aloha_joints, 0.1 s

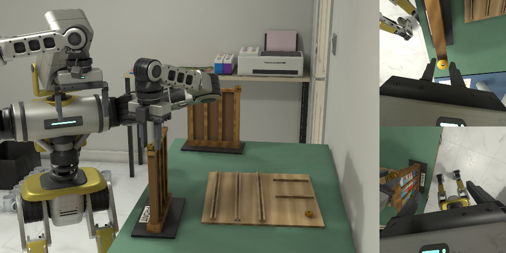R joints 143 6 -100 77 -38 98 -109, 340 31 375, 0 0 -100, 0 -100 0, 110. L joints 117 48 -85 104 -66 109 -169, 388 203 283, 1 0 -100, 76 65 0, 33. Torso joints 357. Base. Camera 1708 -159 762, -90 33 -30, 34 94 -1
[2.047, 0.837, -1.492, 1.813, -1.145, 1.898, -2.945, 0.30, 2.488, 0.099, -1.748, 1.346, -0.668, 1.717, -1.910, 1.00, 0.357, 0.000, 0.000, 0.000]

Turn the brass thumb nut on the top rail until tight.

[2.048, 0.838, -1.496, 1.815, -1.145, 1.894, -2.910, 0.35, 2.488, 0.099, -1.748, 1.346, -0.668, 1.717, -1.910, 1.00, 0.357, 0.000, 0.000, 0.000]
